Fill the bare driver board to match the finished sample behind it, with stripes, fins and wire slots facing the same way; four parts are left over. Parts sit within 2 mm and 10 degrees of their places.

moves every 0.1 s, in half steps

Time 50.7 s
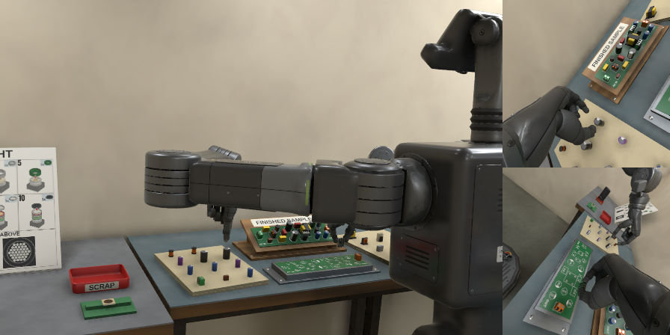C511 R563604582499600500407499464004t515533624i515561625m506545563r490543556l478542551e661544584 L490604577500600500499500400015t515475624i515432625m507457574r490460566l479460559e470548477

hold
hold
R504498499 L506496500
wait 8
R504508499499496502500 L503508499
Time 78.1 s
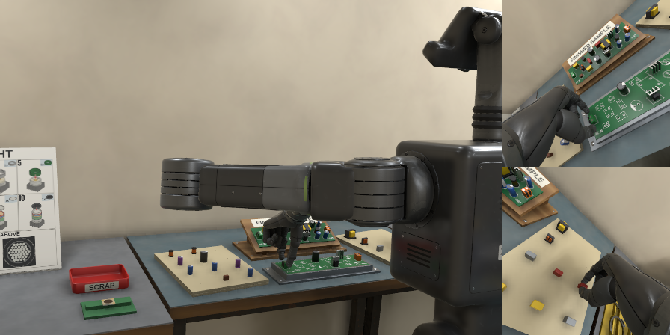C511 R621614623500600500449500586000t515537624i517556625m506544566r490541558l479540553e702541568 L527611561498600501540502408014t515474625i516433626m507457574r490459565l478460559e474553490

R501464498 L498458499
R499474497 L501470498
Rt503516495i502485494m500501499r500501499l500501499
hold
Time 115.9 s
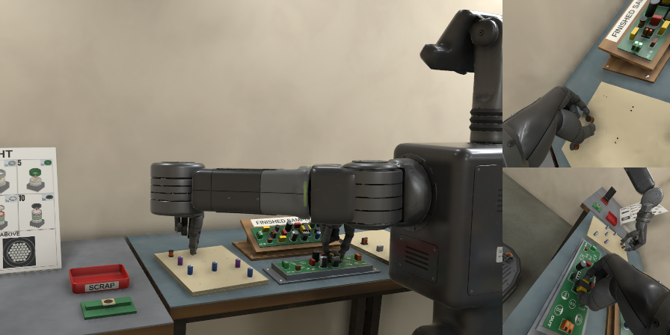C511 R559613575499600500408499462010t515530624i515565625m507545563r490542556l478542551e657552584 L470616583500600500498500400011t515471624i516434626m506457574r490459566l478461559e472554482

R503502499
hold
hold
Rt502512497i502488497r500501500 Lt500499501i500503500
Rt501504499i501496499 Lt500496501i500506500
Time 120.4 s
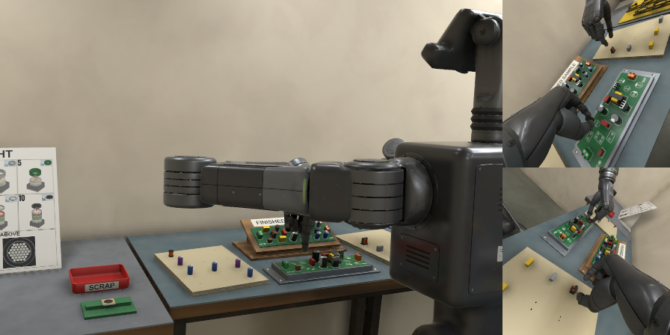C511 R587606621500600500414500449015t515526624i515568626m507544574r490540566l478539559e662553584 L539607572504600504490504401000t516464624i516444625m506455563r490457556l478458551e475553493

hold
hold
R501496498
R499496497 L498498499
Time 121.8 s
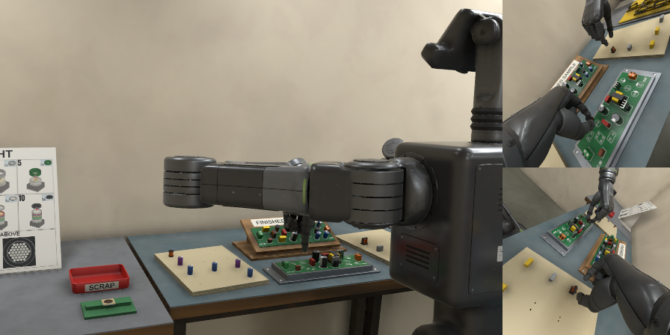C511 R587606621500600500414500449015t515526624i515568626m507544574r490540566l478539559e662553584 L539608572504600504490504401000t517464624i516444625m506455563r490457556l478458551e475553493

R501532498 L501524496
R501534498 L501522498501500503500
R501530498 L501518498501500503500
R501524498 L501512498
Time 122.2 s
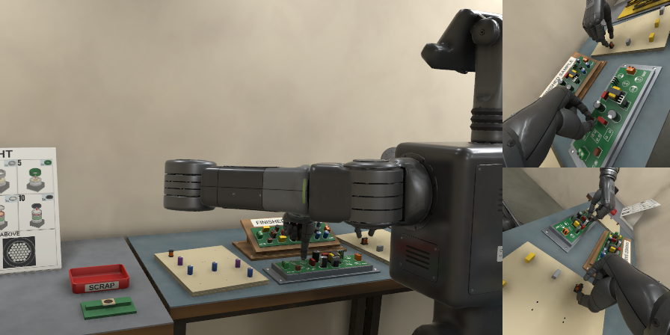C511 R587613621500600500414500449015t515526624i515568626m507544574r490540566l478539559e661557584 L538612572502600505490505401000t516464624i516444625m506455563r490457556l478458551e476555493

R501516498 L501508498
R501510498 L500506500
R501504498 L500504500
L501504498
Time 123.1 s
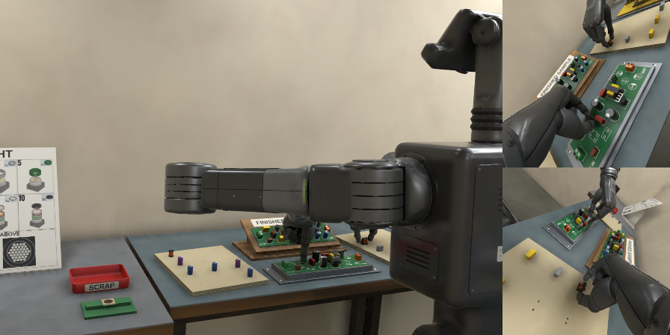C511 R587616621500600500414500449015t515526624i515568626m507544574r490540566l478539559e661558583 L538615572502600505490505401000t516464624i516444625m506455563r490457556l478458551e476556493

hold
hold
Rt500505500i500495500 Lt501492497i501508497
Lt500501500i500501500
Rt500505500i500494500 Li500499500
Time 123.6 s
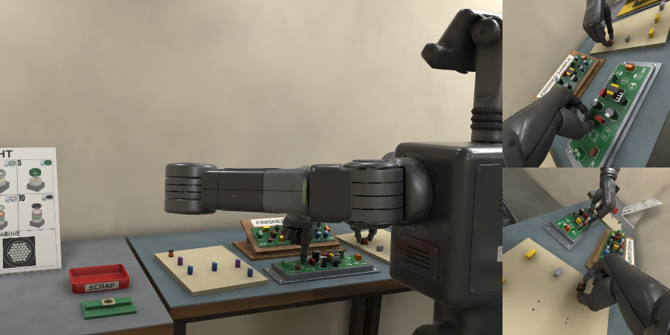C511 R587616621500600500414500449010t515529624i515565626m507544574r490540566l478539559e661558583 L538615572502600505490505401001t516465624i516443625m506455563r490457556l478458551e476557493

Rt500504500i500494500 Lt500502500i500499500
Rt500504500i500494500 Lt500502500i500498499
Rt500501500i500498500 Lt500503500i500498499
Rt501507498i502492497m500500499r500500499l501500499 Lt500507501i499494500m500501504r500501504l501502502
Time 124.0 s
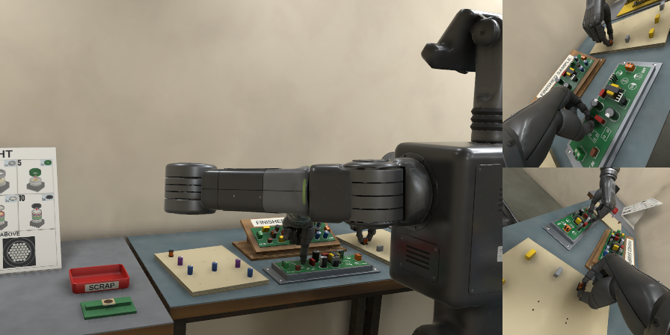C511 R587615621500600500414500449006t515531625i515561626m507544574r490540566l478539559e661558583 L538615572502600505490505401003t516466624i516440625m506455563r490457556l478458551e476557493

Rt501513496i502486495m500500497r500500497l501500497 Lt499508501l500501503
Rt502517494i503483493 Lt499509501m500502505r501503504l501502506
Ri503485494m500500497r500500497l501500497 Lm500500506r500501505l500500504
R501494498t502518494i503483494m500500497r500500497l501500498 L501498498t500507501m500500505r500501505l500500502
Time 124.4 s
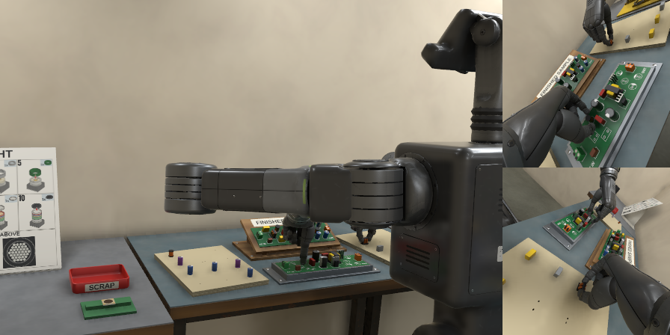C511 R587616621500600500414500449004t515532624i516560625m507544571r490540563l479539556e661558583 L538615572502600505490505401010t515471624i515435625m506457569r490460561l478460556e476557493

R501492498m500500497l500500498 L501492498t500506501m500499504r500500504l500500502
R501482498m500500497r500500497l500500498 L501480498
R501472498 L501464498t499500500m500500502r500500502
R501464498m500500497r500501497l500501498 L501454498t500496500m500500502l501500501
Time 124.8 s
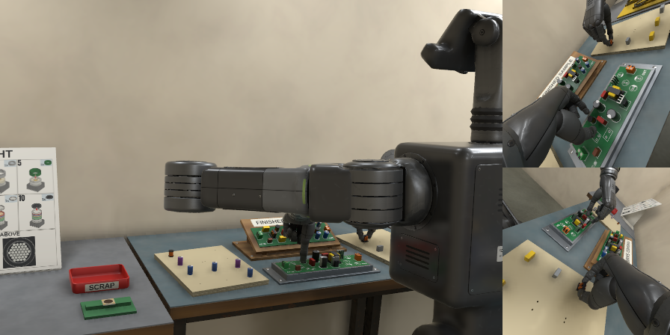C511 R587613621500600500414500449004t515532624i516560626m507544567r490540559l479539554e661557584 L538612572502600505490505401015t515476625i515435625m506457573r490460565l478460558e476555493

R501466496e501478503 L501456498
R501474498m500500497l500501498 L501470498t500497500
R501484498r500501499 L501484498l500501501
R501494498
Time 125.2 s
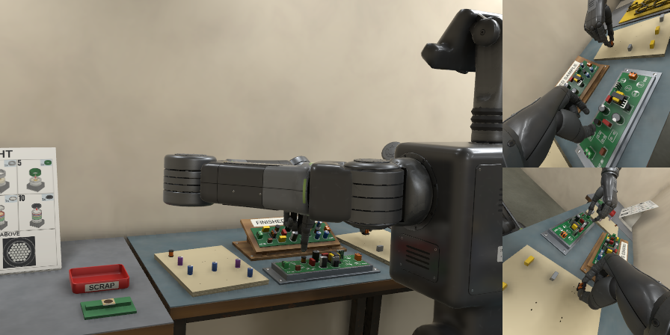C511 R587608621500600500414500449004t515532624i516560626m507544564r490541557l478540552e662554584 L538606572502600505490505401011t515472625i515435625m507457574r490460566l479460559e475552493

Rm500501499r499501499l500501499
hold
R501496496500502500500 L498498499
R495482488500510500500r500502499 L484492497500492500500
R489466475500522500500 L464486495500482500500e493488483
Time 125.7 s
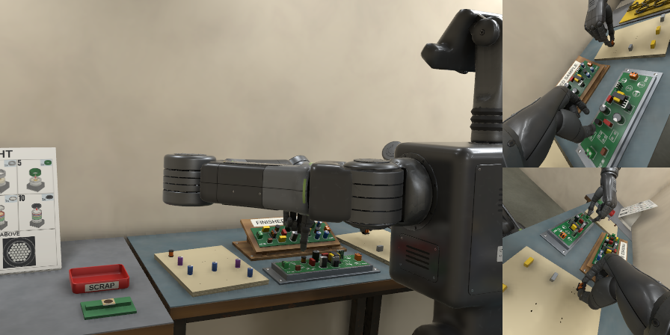C511 R587607620500600500413500451005t515532624i516560626m507545563r490542556l478541551e663554584 L537605572502600505492505400011t515472625i515435625m507457574r490460566l478461560e475552492

R479448449500540500500 L434480489500466500500e487484468
R472442424500556500500 L411480484498454499500
R465446407501562503500 L399484482497450501500
R462456403501560504500e542438488 L400488484497452501500
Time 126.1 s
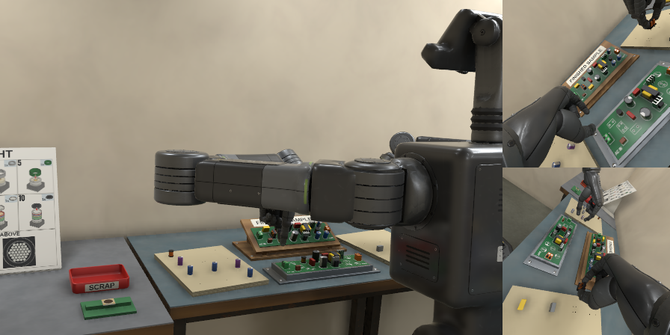C511 R581597608500600501402500482005t515532624i516560626m507545563r490543556l478541551e675546582 L521602569501600504519504402011t515472625i515435625m507457574r490460566l478461560e472550484

R461468405499558504500 L403492489497454501500
R460476411499556502500 L407496495498456499500
R456482414499554502500e472458501 L410498498498456499500e497494484
R448488416499554502500e448492510 L410500500497456501500e498492493
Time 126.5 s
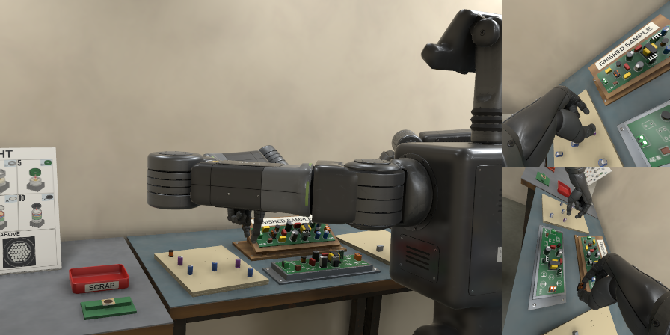C511 R573592590499600502402499520005t515532624i516560626m507545563r490543556l478541551e675534581 L502601568500600503548502412011t515472625i515435625m507457574r490460566l478461560e470549479

R439490417499556502500e427524518 L406498503499454502500
R425498419499562502500e389526518 L398502509497450501500
R409504424501568503500e350510510 L390502515498446499500
R400520434501570503500e327508496 L388508516498446499500
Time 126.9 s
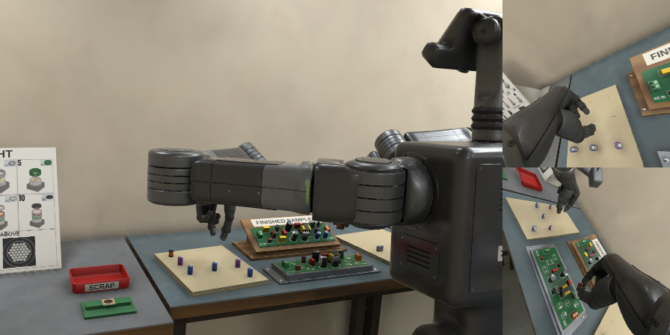C511 R558592575499600502418498557005t515532624i516560626m507545563r490543556l478541551e654537584 L482602570500600501575501433011t515472625i515435625m507457574r490460566l478461560e471548480

R397536448502570501500e318516477 L387510518500444500500
R410546460502564501500e339524464 L397510519499450502500
R430552469502556501500 L414512518499456502500
R459550478502542501500 L439512512497468501500
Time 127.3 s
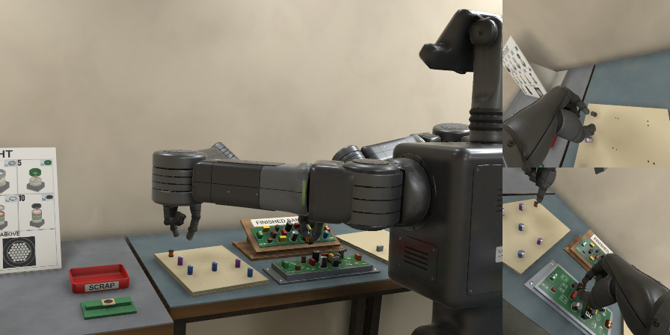C511 R540601566500600504450497586005t515533624i516560626m507545563r490543556l478541551e623542579 L461605574500600500593500463011t515472625i515435625m507457574r490460566l478461560e473550486

R479534487502528501500 L464506507500478500500
R494518494502514501500 L484504503
L496500501501496503500
hold
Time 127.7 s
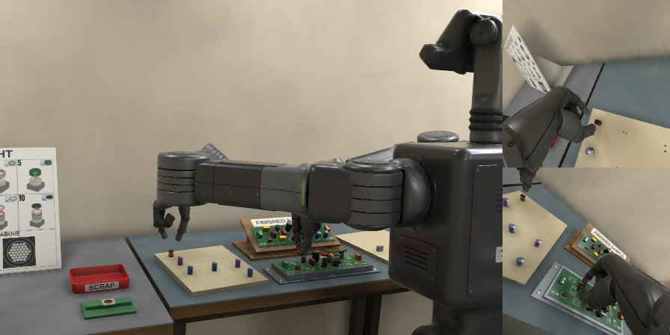C511 R537606565500600505462496592005t515533624i516560626m507545563r490543556l478541551e616546576 L456606575500600500596500472011t515472625i515435625m507457574r490460566l478461560e474551489

Rt503517495 L503498499
L504498499500500500500
hold
L503496499
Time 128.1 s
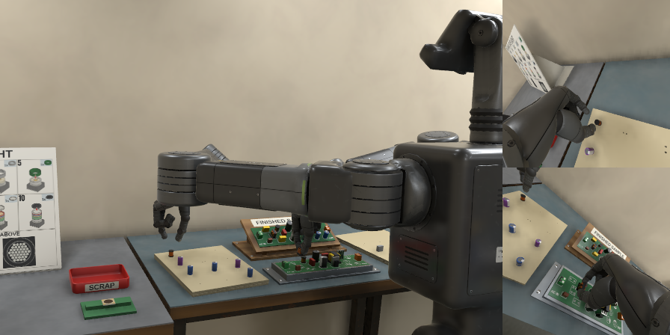C511 R537606565500600505461496592005t516533624i516560626m507545563r490543556l478541551e616545576 L456607575500600500596500473011t515472625i515435625m507457574r490460566l478461560e474551489

L503496499
R504498501 L504494499
hold
hold
hold
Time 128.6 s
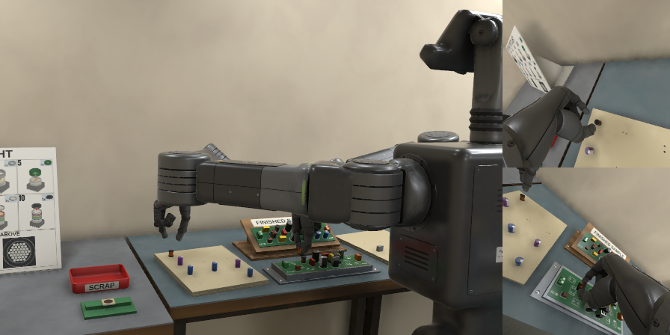C511 R537606565500600505461496592005t516533624i516560626m507545563r490543556l478541551e616545576 L456606575500600500596500473011t515472625i515435625m507457574r490460566l478461560e474551489

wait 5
R503508499498500499500 L503508499
R503518499496498499500 L501520498
R503524499 L501532498
R502520501497498501500 L503534499
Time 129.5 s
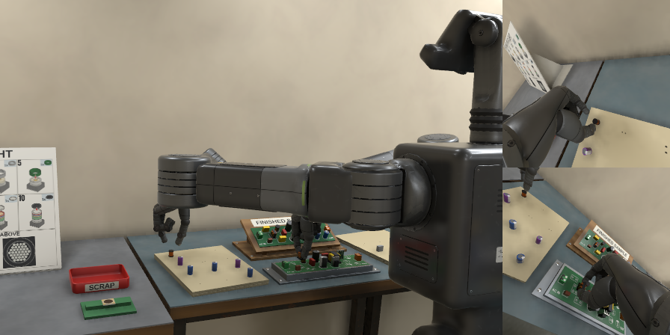C511 R537609565501600503461498592005t516533624i516560626m507545563r490543556l478541551e616547576 L456610575500600500596500473011t515472625i515435625m507457574r490460566l478461560e474552489

R503516499 L503532499
R503510499 L503524499
R503506499 L503516499
R502506501 L503508499
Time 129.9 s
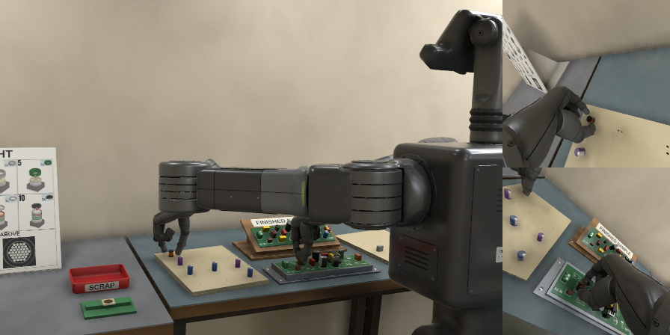C511 R537612565500600502460498592005t516533624i516560626m507545563r490543556l478541551e617549576 L456616575500600500596500472011t515472625i515435625m507457574r490460566l478461560e474555490

R504506501 L503502499
hold
R503500499
hold
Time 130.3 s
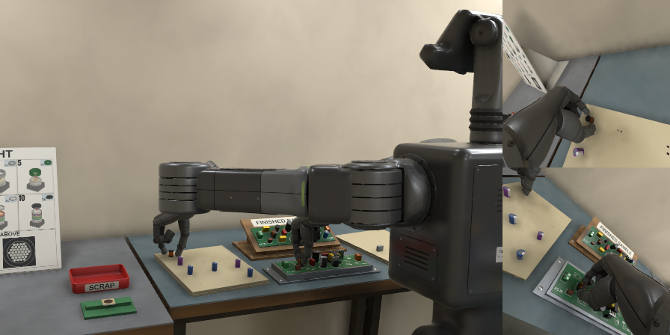C511 R537613565500600502460498592005t516533624i516560626m507545563r490543556l478541551e617550576 L456617575500600500596500473011t515472625i515435625m507457574r490460566l478461560e474555490

hold
R503500499
R503502499
R503502499
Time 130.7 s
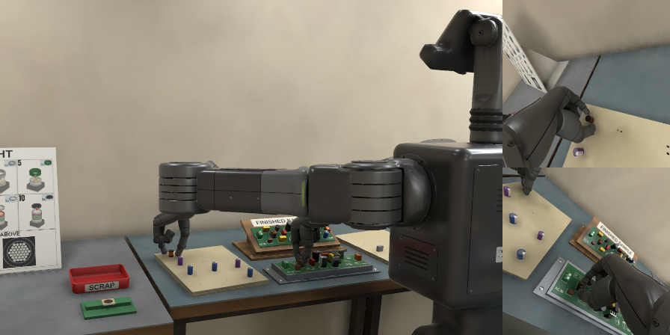C511 R537613565500600502460498592005t516533624i516560626m507545563r490543556l478541551e617550576 L456617575500600500596500473011t515472625i515435625m507457574r490460566l478461560e474555490

hold
hold
Rt500509497i501491497 Lt500493499i500505500
Rt500499500i500499500
Ri500501500 Lt500494500i500505500
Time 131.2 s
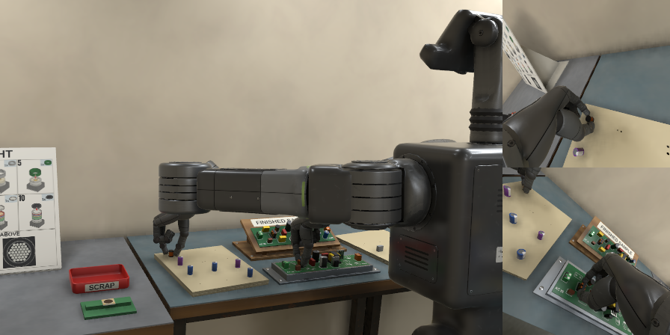C511 R537614565500600502460498592007t516531624i516561626m507545563r490543556l478541551e617550576 L456617575500600500596500473003t515466624i515439626m507457574r490460566l478461560e474555490

Rt500499500i500502500 Lt500496500i501505500
Rt500499500i500502500 Lt500497500i501505500
Rt501498500i500503500 Lt500499499i500502499
Rt500494500i500506500m500498503r500498504l500499503 Lt501493497i501507497m500500499r500500498l500500499
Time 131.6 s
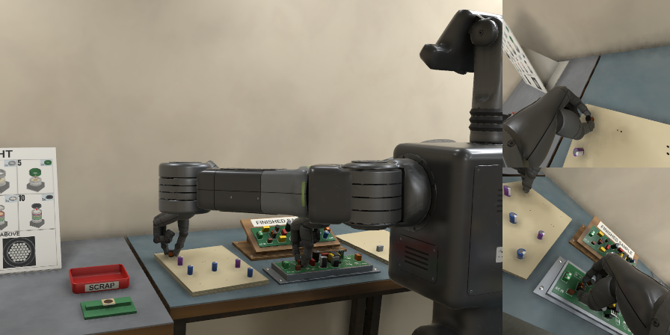C511 R537614565500600502460498592010t516529624i516564626m507545563r490543556l478541551e617551576 L456616575500600500596500473001t515465624i516442626m506456574r490460566l478461560e474555490

Rt500496500m500498504r500499503 Lt502486495i502513495m500500497r500500497l501500497
Ri499503500m500498505r500498507l501498506 Lt502483494i503516494r500500497
Rt499500500m499500506r500500504l501499504 Lm500500497r500500497l501499497
R503494499m499500506r500500504l500500502 L503494499m500500497r500500497l501499497
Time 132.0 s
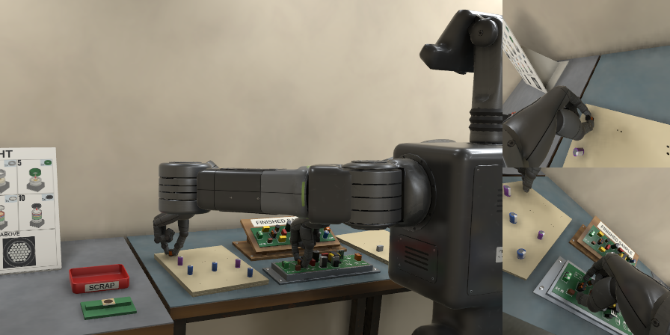C511 R537614565500600502460498592015t515526624i515568626m506543570r490541563l479539557e617551576 L456616575500600500596500473000t515463624i517443625m507456571r490460563l479461556e474555490

R503490499m500500502r500500502l500500502 L503490499m500500497r500500497
R503478499m500500502r500500502e498482499 L503482499m500500497r500500497l500500498
R503464499m500501502l501499502 L503470499
R502456501r500499501 L502464501m500500497r500499497l500500498
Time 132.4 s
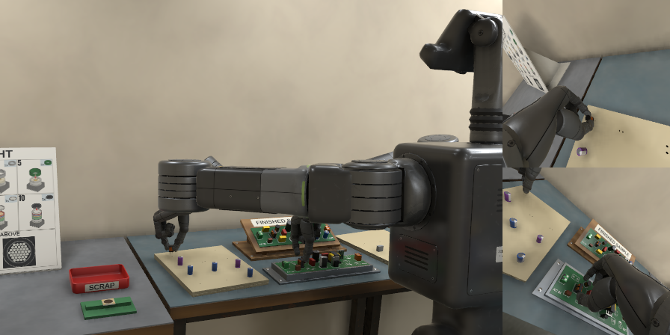C511 R537609565500600502460498592015t515526624i515568626m506543573r490541565l479539559e617548576 L456613575500600500596500473000t515463624i517443625m507456568r490460559l479460554e474554489

R503458499r500499501l500500501 L503464499
R503470499 L503474499m500500497l500499498
R503482499m500500501
Rr500500501 Lm500499498r500499499l500499499
